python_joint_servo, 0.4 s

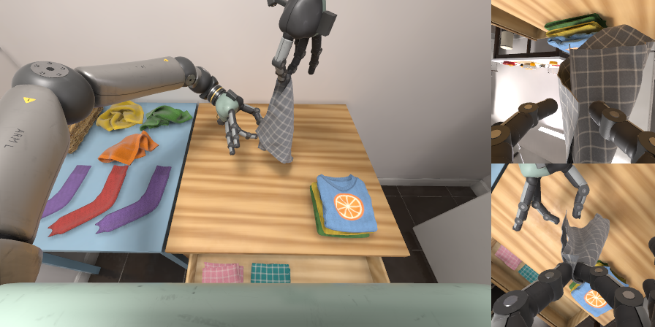R joints 146 14 -135 89 -52 56 -149, 557 -90 1192, 0 13 -99, 70 -70 -10, 0, tips 0 -9 146, 23 78 145, 0 7 148, -23 78 145. L joints 92 18 -115 60 -24 78 -42, 564 -34 1006, -53 -76 -37, 82 -57 -1, 30, tips 0 25 145, 23 -103 129, 0 -23 146, -23 -103 129. Torso joints 728. Base. Head 0 54. Camera 129 0 1444, 58 0 -82, 0 -100 0
right.servo_j([2.548, 0.237, -2.355, 1.561, -0.913, 0.984, -2.592])
right.gripper.move(0.000)
right.move_thumb(0.000, -0.009, 0.146)
right.move_index(0.023, 0.078, 0.145)
right.move_middle(0.000, 0.007, 0.148)
right.move_ring(-0.023, 0.078, 0.145)
left.servo_j([1.600, 0.309, -2.014, 1.040, -0.424, 1.364, -0.731])
left.gripper.move(0.030)
left.move_thumb(0.000, 0.025, 0.145)
left.move_index(0.023, -0.103, 0.129)
left.move_middle(0.000, -0.023, 0.146)
left.move_ring(-0.023, -0.103, 0.129)
torso.move(0.728)
base.move(0.000, 0.000, 0.000)
head.move(0.001, 0.950)

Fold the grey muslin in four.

right.move_thumb(0.000, 0.002, 0.141)
right.move_middle(0.000, -0.011, 0.140)
left.servo_j([1.602, 0.314, -2.015, 1.045, -0.424, 1.363, -0.732])
left.move_ring(-0.023, -0.102, 0.130)
head.move(0.003, 0.950)
